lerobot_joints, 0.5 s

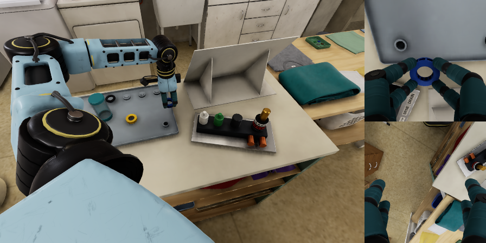R joints 138 7 -139 35 -33 111 107, 540 -179 488, 0 0 -100, 0 100 0, 112, tips 19 -66 131, 19 66 131, -19 66 131, -19 -66 131. L joints 55 86 -67 103 -96 78 74, 411 452 91, 2 0 -100, 54 84 1, 22, tips 19 18 131, 19 -20 130, -19 -19 131, -19 18 130. Torso joints 783. Base. Head 46 52. Camera 105 56 596, 42 44 -79, 72 -69 0
{"right_j1.pos": 137.9, "right_j2.pos": 6.5, "right_j3.pos": -138.5, "right_j4.pos": 34.6, "right_j5.pos": -32.8, "right_j6.pos": 110.6, "right_j7.pos": 107.4, "right_grip.pos": 100, "right_thumb_x.pos": 18.6, "right_thumb_y.pos": -65.8, "right_thumb_z.pos": 131.2, "right_index_x.pos": 18.6, "right_index_y.pos": 65.7, "right_index_z.pos": 131.2, "right_middle_x.pos": -18.6, "right_middle_y.pos": 65.7, "right_middle_z.pos": 131.2, "right_ring_x.pos": -18.6, "right_ring_y.pos": -65.7, "right_ring_z.pos": 131.2, "left_j1.pos": 54.6, "left_j2.pos": 86.3, "left_j3.pos": -66.9, "left_j4.pos": 102.9, "left_j5.pos": -95.5, "left_j6.pos": 77.6, "left_j7.pos": 74.3, "left_grip.pos": 19, "left_thumb_x.pos": 19.2, "left_thumb_y.pos": 17.9, "left_thumb_z.pos": 130.5, "left_index_x.pos": 18.6, "left_index_y.pos": -20.1, "left_index_z.pos": 130.4, "left_middle_x.pos": -18.6, "left_middle_y.pos": -19.4, "left_middle_z.pos": 131.0, "left_ring_x.pos": -18.6, "left_ring_y.pos": 18.4, "left_ring_z.pos": 130.3, "t1.pos": 783.3, "forward.pos": 0.0, "left.pos": 0.0, "turn_left.pos": 0.0, "pan.pos": 46.2, "tilt.pos": 52.0}

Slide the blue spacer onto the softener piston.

{"right_j1.pos": 137.8, "right_j2.pos": 6.6, "right_j3.pos": -138.5, "right_j4.pos": 34.9, "right_j5.pos": -32.8, "right_j6.pos": 110.4, "right_j7.pos": 107.5, "right_grip.pos": 100, "right_thumb_x.pos": 18.6, "right_thumb_y.pos": -65.8, "right_thumb_z.pos": 131.2, "right_index_x.pos": 18.6, "right_index_y.pos": 65.7, "right_index_z.pos": 131.2, "right_middle_x.pos": -18.6, "right_middle_y.pos": 65.7, "right_middle_z.pos": 131.2, "right_ring_x.pos": -18.6, "right_ring_y.pos": -65.7, "right_ring_z.pos": 131.2, "left_j1.pos": 64.6, "left_j2.pos": 72.5, "left_j3.pos": -68.5, "left_j4.pos": 117.9, "left_j5.pos": -97.9, "left_j6.pos": 90.4, "left_j7.pos": 96.1, "left_grip.pos": 6, "left_thumb_x.pos": 19.0, "left_thumb_y.pos": 6.6, "left_thumb_z.pos": 126.3, "left_index_x.pos": 18.6, "left_index_y.pos": -4.2, "left_index_z.pos": 124.9, "left_middle_x.pos": -18.6, "left_middle_y.pos": -2.3, "left_middle_z.pos": 124.4, "left_ring_x.pos": -18.6, "left_ring_y.pos": 3.3, "left_ring_z.pos": 124.6, "t1.pos": 784.1, "forward.pos": 0.1, "left.pos": 0.0, "turn_left.pos": 0.0, "pan.pos": 46.1, "tilt.pos": 52.0}
